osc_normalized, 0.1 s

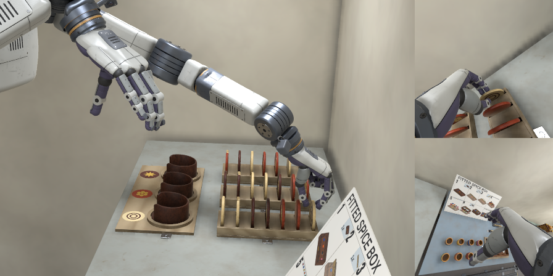R 587 -215 1217, 0 0 -100, 100 0 0, 96, tips 15 -12 123, 21 106 124, 4 106 125, -13 107 122, -28 104 102. L 765 312 881, -1 0 -100, -93 -38 0, 15, tips 15 -32 124, 24 -61 125, 6 -62 125, -10 -40 66, -21 -39 59. Base. Camera 1105 -1005 1511, -40 85 -33, 90 44 2

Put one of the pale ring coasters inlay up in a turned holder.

[0.000, 0.000, 0.000, 0.000, 0.000, 0.000, -1.00, 0.000, 0.000, 0.000, 0.000, 0.000, 0.000, 0.000, 0.000, 0.000, 0.000, 0.000, 0.000, 0.000, 0.000, 0.000, 0.000, 0.000, 0.000, 0.000, 0.000, 0.000, 0.70, 0.000, 0.000, 0.000, 0.000, 0.000, 0.000, 0.000, 0.000, 0.000, 0.000, 0.000, 0.000, 0.000, 0.000, 0.000, 0.000, 0.000, 0.000]
